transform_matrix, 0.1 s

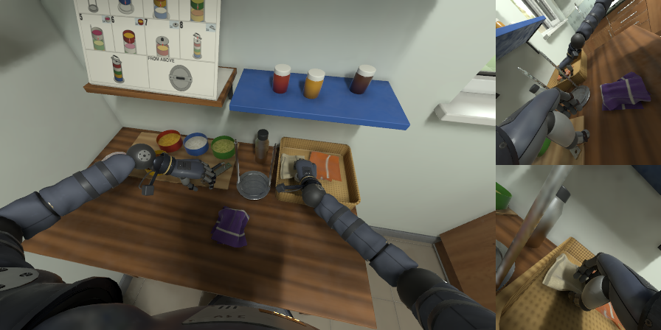R 624 -126 35, 44 3 -90, 90 5 44, 26, tips 15 26 125, 21 67 126, 4 68 125, -12 68 122, -28 70 109. L 458 218 113, 6 -17 -98, -29 94 -18, 40, tips 15 -20 125, 21 -75 125, 4 -75 125, -13 -75 122, -28 -77 109. Base. Head 8 52. Camera 124 11 698, 61 9 -79, 14 -99 0
right matrix: -0.059 0.897 0.437 0.624 0.998 0.052 0.028 -0.126 0.003 0.438 -0.899 0.035; gripper: 0.026; thumb: 0.015 0.026 0.125; index: 0.021 0.067 0.126; middle: 0.004 0.068 0.125; ring: -0.012 0.068 0.122; little: -0.028 0.070 0.109
left matrix: -0.955 -0.290 0.056 0.458 -0.295 0.940 -0.169 0.218 -0.004 -0.178 -0.984 0.113; gripper: 0.040; thumb: 0.015 -0.020 0.125; index: 0.021 -0.075 0.125; middle: 0.004 -0.075 0.125; ring: -0.013 -0.075 0.122; little: -0.028 -0.077 0.109
base: 0.000 0.000 0.000
head: 0.140 0.908

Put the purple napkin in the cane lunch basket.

right matrix: -0.059 0.897 0.437 0.622 0.998 0.052 0.028 -0.125 0.002 0.438 -0.899 0.035; index: 0.021 0.068 0.126; middle: 0.004 0.067 0.126; ring: -0.013 0.067 0.122; little: -0.028 0.071 0.110
head: 0.142 0.908
